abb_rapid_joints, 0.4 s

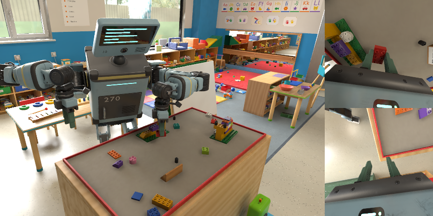R joints 151 58 -105 114 -71 94 -59, 449 -289 167, 0 0 -100, 92 39 0, 42. L joints 124 30 -89 100 94 -93 -34, 508 113 83, 1 0 -100, 97 -24 1, 30. Torso joints 367. Base. Camera 1383 -243 598, -85 35 -38, 37 93 2
T_ROB_R: MoveAbsJ [150.9,58.3,-105.2,114.0,-71.1,94.0,-58.5], vmax, fine, tool0;
T_ROB_R: g_MoveTo 42.4;
T_ROB_L: MoveAbsJ [124.4,29.9,-88.6,99.9,94.0,-92.6,-33.9], vmax, fine, tool0;
T_ROB_L: g_MoveTo 30.4;
Set_torso [367.1];
Set_base [0.0,0.0,0.0];

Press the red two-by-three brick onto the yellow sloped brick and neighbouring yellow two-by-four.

T_ROB_L: MoveAbsJ [127.5,29.3,-88.6,116.1,98.0,-91.1,13.7], vmax, fine, tool0;
T_ROB_L: g_MoveTo 0.5;
Set_base [0.0,-0.1,0.0];
